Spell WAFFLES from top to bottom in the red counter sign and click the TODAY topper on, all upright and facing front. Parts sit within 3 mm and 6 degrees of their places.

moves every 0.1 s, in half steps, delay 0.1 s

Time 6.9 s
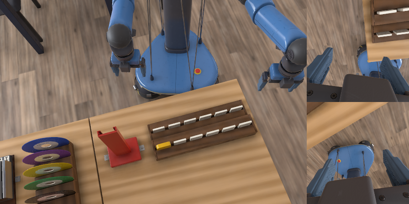C566 R462724379500600500400500508094e457691455 L593724358500600500400500508094e574684433

hold
B502497500
B508491500
B516482500
B523474500
B527469500
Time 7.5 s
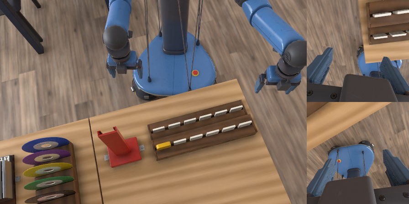C566 R457723376499600499400499508094e453691452 L588724354499600500400499508094e570684430

B529468500
B528469501
B524472501
B518479500
B511488500
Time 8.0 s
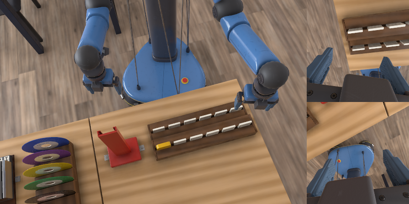C566 R437725361500600500400500507094e435691438 L568725339500600500400500507094e552684416

R505496505 L505498505
hold
hold
hold
hold
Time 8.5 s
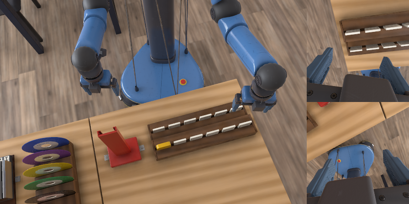C566 R437724360500600500400500507094e432691436 L568724339500600500400500507094e549684414

hold
R489504506500502500500 L491510498494496499463 B500500500
R483506520498504500500 L487522498485490499500
R480508531496506501500 L485530499479484498500
R475508538496508501500 L483536497475482499500
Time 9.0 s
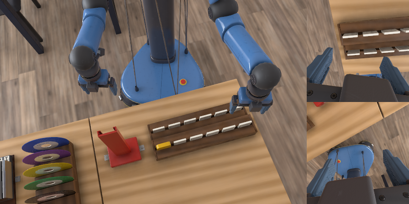C566 R434726362500600499400500509094e432691438 L566728338501600493400501502094e548686417

R469510539496510499500 L481540496473482497500
R467510539496510499500 L478540494473482497500
R469510539498508500500 L478538492473482497500
R473508540498508500500 L480538494473480497500
R476506544496510501500 L481540496475484499500
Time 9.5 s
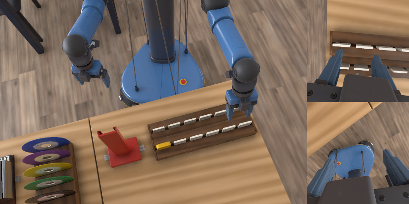C566 R425728373500600496402501518094e430694450 L560739336507595469401502483057e543692431

R476504545496510501500 L481542498482488500500
R478502543496508501500 L481544496490494500500
R480500541496508501500 L483544495
R484500532498508500500 L489534494
R490500520 L495518495500500500500
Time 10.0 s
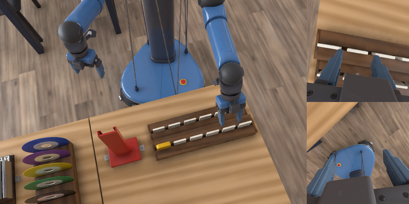C566 R419729385499600492404502526094e430695464 L555751335510591459403500476057e540693438

R496500509500502502500 L499508496
hold
R500500502500500500500
hold
R500500500
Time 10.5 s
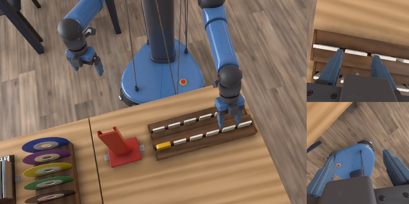C566 R418729387499600492404501528094e431695467 L555753334510591459403500476057e540693438

L504506497
L505514495
L506524491
L506532491
L503530493
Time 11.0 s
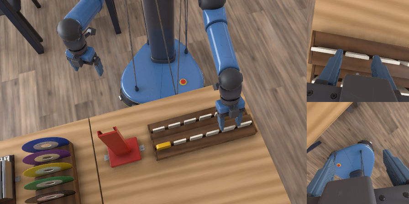C566 R418729387499600492404501528094e431695467 L556757333510591459403500476057e541693436

L501524494
L499516496
L500508500
L500502500
hold
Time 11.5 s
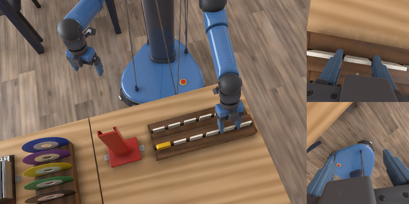C566 R418729387499600492404501528094e431695467 L556762332510591459403500476057e541692433

L500500500
L500500500500500500483
hold
hold
hold
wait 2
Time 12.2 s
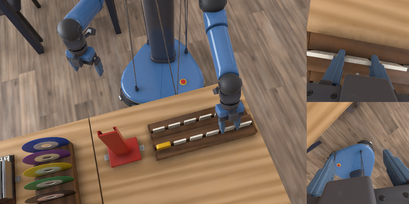C566 R418729387499600492404501528094e431695467 L556762332510591459403500476049e541692433

L500498500
L500486502
L498472500
L494448499
L485424499
L462414495
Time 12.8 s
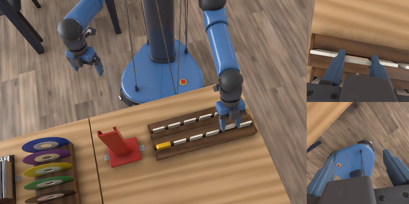C566 R418729387499600492404501528094e431695467 L555753332510591459403500476049e541693435

L441416489
L426422486
L418428486
L416432486
L413432485
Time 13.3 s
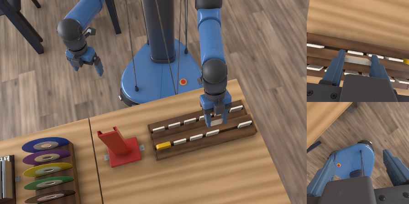C566 R418729387499600492404501528094e431695467 L537731328511591459403500476049e537692432

L413434485
L414434487
L414432487
L413432485
L413434485
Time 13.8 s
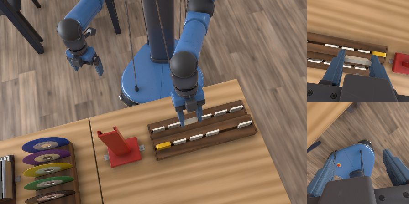C566 R418729387499600492404501528094e431695467 L513712324511591459403500476049e528688422

L416434486
L416434486
L414434487
L409438485
L405448484
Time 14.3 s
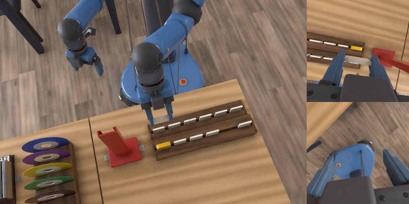C566 R418729387499600492404501528094e431695467 L489694320511591459403500476049e515678409

L400460481
L398472481
L398486481
L405500482
L422508485
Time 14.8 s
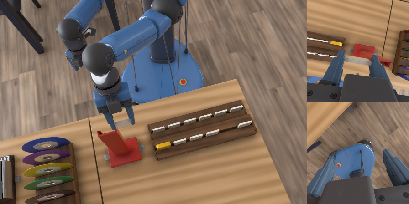C566 R418729387499600492404501528094e431695467 L461686314511591459403501475049e499663400

L438510488
L460508492
L477504496
L490502500
hold
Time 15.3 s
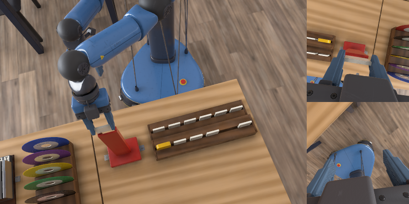C566 R418729387499600492404501528094e431695467 L448688312511591459403501476049e490653397

hold
L504504499
L504510501
L504516501
L502520502
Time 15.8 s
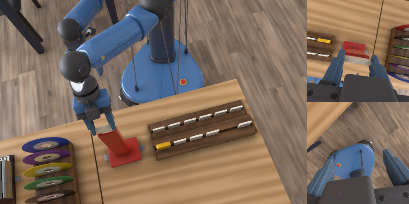C566 R418729387499600492404501528094e431695467 L448690312510591459403500476049e491654397

L502522502500498500500
L502522502
L502524500
L499514496
L500504498
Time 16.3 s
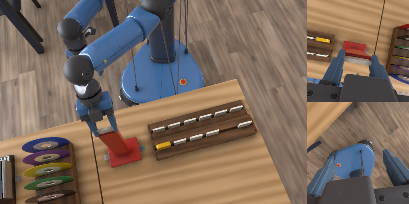C566 R418729387499600492404501528094e431695467 L449695312511591459403500475049e491656398

hold
hold
L502498500498500500510
L502498498500500500508
L500500498500500500500
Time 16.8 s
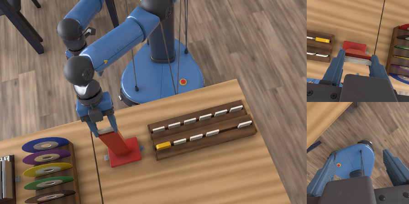C566 R418729387499600492404501528094e431695467 L449696312510591459403500475049e491656398

L500500500
L500496508
L500486518
L518484531
L549486539
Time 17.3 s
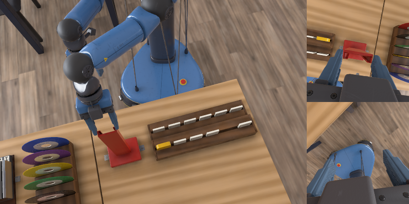C566 R418729387499600492404501528094e431695467 L449694315510591459403500475057e492657399

L576496542
L589510539
L591530535
L582550533
L569568531
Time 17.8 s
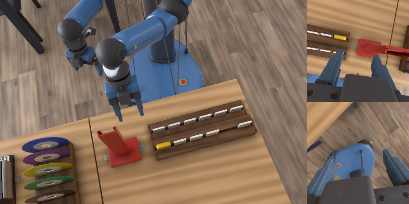C566 R418729387499600492404501528094e431695467 L470697326510591459403499475057e504674409

L559580529
L550586527
L544590526
L542592524
L542592524
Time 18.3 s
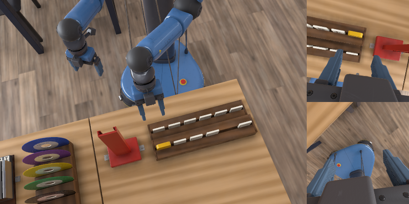C566 R418729387499600492404501528094e431695467 L485720333510591459403500475057e517686423

L542592524
L542592524
L539588523
L537582521
L530574517
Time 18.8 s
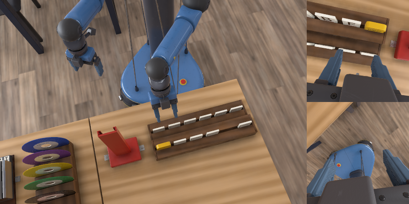C566 R418729387499600492404501528094e431695467 L496746340511591459403500475057e526692434

L522560510
L515544503
L508526498
L504512497
hold
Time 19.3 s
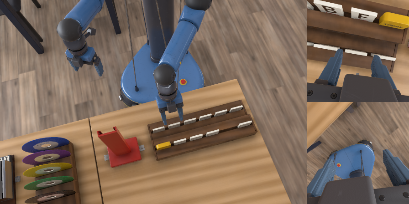C566 R418729387499600492404501528094e431695467 L501759341511591459403500475057e528693437

L500500500
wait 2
L502506498500502500500
L503516495
L505524493
L506530491
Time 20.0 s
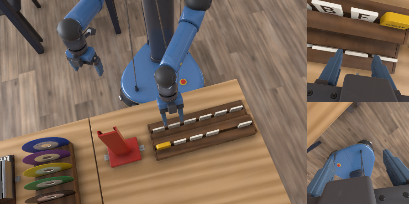C566 R418729387499600492404501528094e431695467 L501761341510591459403500476057e528692436

L505530493
L501524496
L501514496
L502508498
L500504500
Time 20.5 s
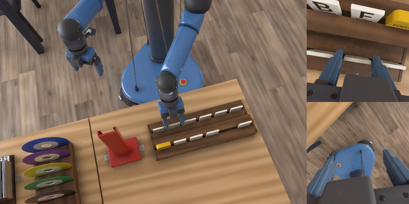C566 R418729387499600492404501528094e431695467 L502768339510591459403500476057e527691433

hold
hold
L500500500502500500483
hold
hold
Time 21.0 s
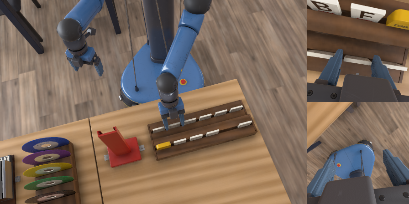C566 R418729387499600492404501528094e431695467 L502768339510591460403500476057e527691432

hold
hold
hold
L500496500
L500488500
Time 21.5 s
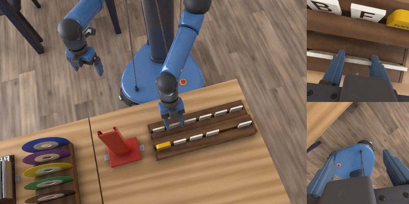C566 R418729387499600492404501528094e431695467 L502768339510591460403500476049e527691432

L498474500
L498450500
L496430499
L486414491
L475404485
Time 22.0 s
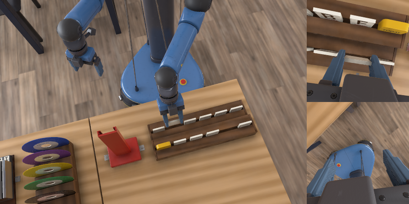C566 R418729387499600492404501528094e431695467 L501756338510591460403500476049e528692435

L467402480
L463406477
L460406475
L458406476
L458408476
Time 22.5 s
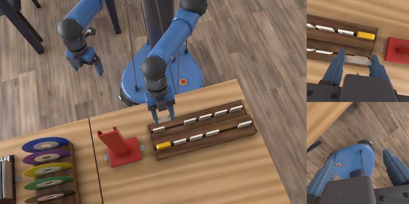C566 R418729387499600492404501528094e431695467 L492729332510591460403500476049e523689427

L458408476
L460408473
L458408474
L454410474
L447414472
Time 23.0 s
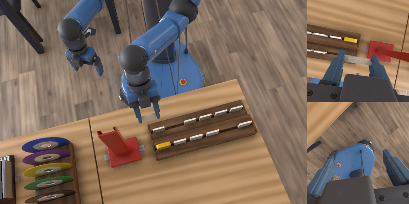C566 R418729387499600492404501528094e431695467 L480703325510591460403500476049e513680414

L435428470
L424444468498498500500
L418464467
L418484469
L430498475
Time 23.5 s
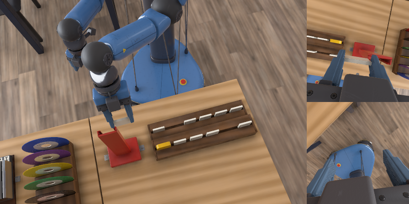C566 R418729387499600492404501528094e431695467 L460688316511591459403501475049e499665402

L447506482
L465508489
L480506494
L491502498
hold
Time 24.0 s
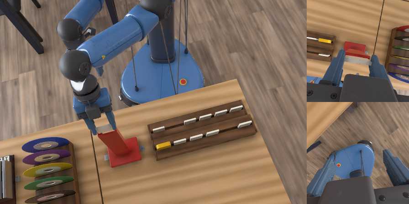C566 R418729387499600492404501528094e431695467 L449689312511591459403500475049e491654397

hold
L500504502500502500500
L498510502
L498516502
L500520502
L500520502
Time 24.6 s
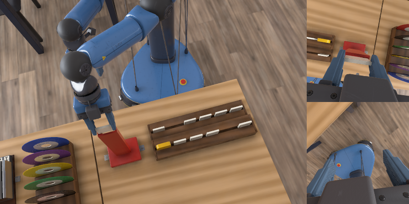C566 R418729387499600492404501528094e431695467 L449691312510591459403500476049e491655398

L500518500
L500514500
L502508500
hold
L500500500
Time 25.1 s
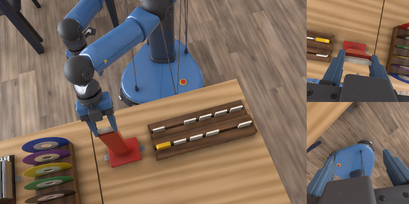C566 R418729387499600492404501528094e431695467 L449696312510591459403500476049e491656398

hold
hold
L500498500500500500510
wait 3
L500498502
L500492512
